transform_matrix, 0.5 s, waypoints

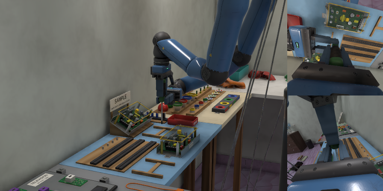R 442 58 180, -10 99 -6, 100 10 -1, 26. L 443 61 215, 0 0 -100, -9 100 0, 31. Base. Camera -392 1637 650, 49 -84 -24, -86 -50 -1
right matrix: 0.002 0.995 -0.099 0.442 0.058 0.099 0.993 0.058 0.998 -0.007 -0.057 0.180; gripper: 0.026
left matrix: -0.996 -0.090 -0.002 0.443 -0.090 0.996 -0.002 0.061 0.002 -0.002 -1.000 0.215; gripper: 0.031
base: 0.000 0.000 0.000

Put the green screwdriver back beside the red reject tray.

right matrix: -0.002 0.995 -0.096 0.442 0.057 0.096 0.994 0.057 0.998 -0.003 -0.057 0.180; gripper: 0.000
left matrix: -0.997 -0.080 0.003 0.446 -0.080 0.997 -0.001 0.061 -0.002 -0.001 -1.000 0.215; gripper: 0.056
